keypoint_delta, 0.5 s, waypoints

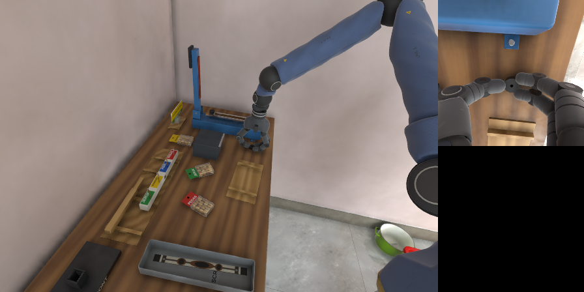R 201 671 845, -1 100 0, 97 1 -22, 15, tips 0 -21 158, 15 17 159, -15 16 160. Base. Camera 679, 4 62 78, 100 -7 0

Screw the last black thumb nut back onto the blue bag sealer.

R500453500515501496486501503t500506497i500494498m500494497 B500500500
